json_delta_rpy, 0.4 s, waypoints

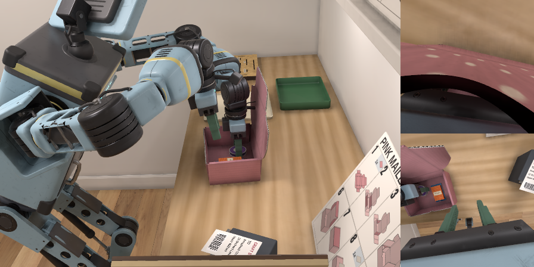R 504 -167 224, 17 1 -99, 8 -100 1, 44. L 554 74 18, 0 1 -100, 9 -100 -1, 58. Base. Camera 576 -1161 764, -10 87 -48, 99 7 -8

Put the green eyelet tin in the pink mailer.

{"right": {"position": {"x": 0.1, "y": 0.1, "z": 0.0}}, "left": {"position": {"x": 0.2, "y": 0.1, "z": 1.8}, "rotation": {"roll": 0.1, "pitch": -0.1, "yaw": 0.1}, "grip": 0.60}, "base": {"forward": 0.0, "left": -0.1, "turn_left": 0.0}}
